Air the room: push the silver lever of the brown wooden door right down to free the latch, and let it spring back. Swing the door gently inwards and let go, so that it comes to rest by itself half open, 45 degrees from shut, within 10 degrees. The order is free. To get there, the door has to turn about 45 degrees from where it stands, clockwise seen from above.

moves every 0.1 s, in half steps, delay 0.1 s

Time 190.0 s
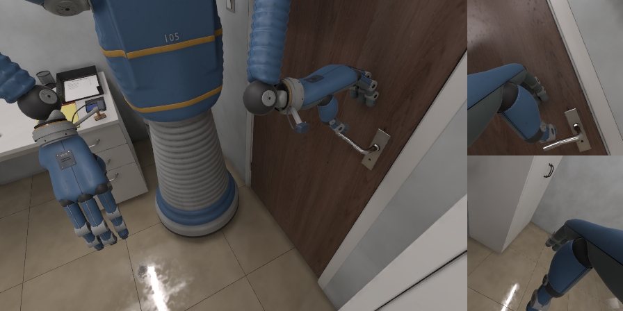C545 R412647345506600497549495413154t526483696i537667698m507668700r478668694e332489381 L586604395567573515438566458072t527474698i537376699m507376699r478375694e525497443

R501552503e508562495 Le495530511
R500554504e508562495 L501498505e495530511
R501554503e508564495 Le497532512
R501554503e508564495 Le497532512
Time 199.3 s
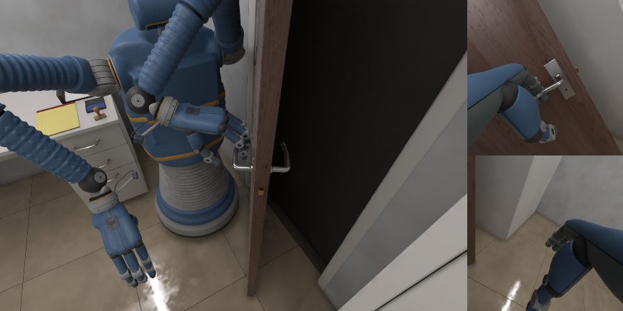C545 R412716345506600497549495413154t526483696i537667698m507668700r478668694e333558382 L491640391544590494411544508073t527474698i537376699m507375700r478375694e490531463

L403408532501516503500m500498500
L400414537499512506500t500504500i500496500m500497499r500497500
L396426544498506511500t500503500i500498500
L391436553497500517500t500505500i500495500m500495500r500495500
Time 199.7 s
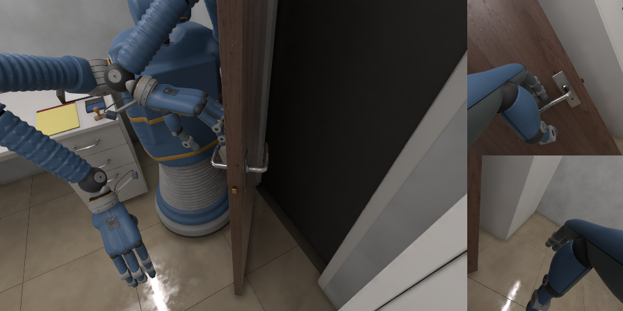C545 R412716345506600497549495413154t526483696i537667698m507668700r478668694e333558382 L475627396542590490411543515080t527478698i537372699m507372699r478371694e484525471

L386440560496498518500t500502500i500498500m500498500r500498500
L386440564495496520500t500506500i500494500m500495500r500494500
L388438568494498522500t500502500i500499500m500499500r500498500
L396442568496498521500t500507500i500494500m500494500r500494500
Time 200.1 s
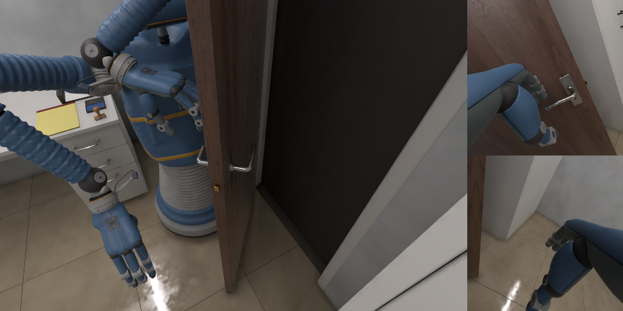C545 R412716345506600497549495413154t526483696i537667698m507668700r478668694e333558382 L457618404534593487407535514090t526483698i537367699m507367699r478366694e480521477

L408446563496498521500t500502500i500499500m500498500r500499500
L425454555499498518500t500507500i500493500m500493500r500493500
L442462545499498513500r500495500e483490520
L462474531499498509500
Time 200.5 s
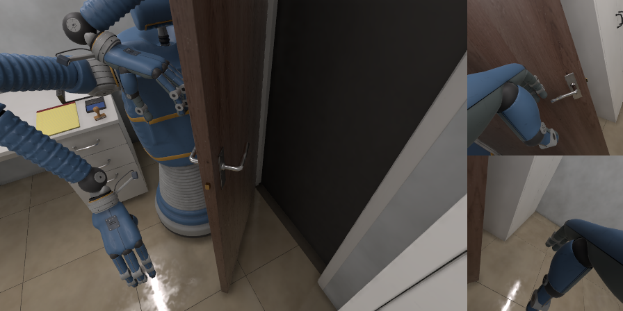C545 R412716345506600497549495413154t526483696i537667698m507668700r478668694e333558382 L440610414524596485404526512103t526490698i537361700m507361699r478360694e476517484

hold
hold
hold
L502498504
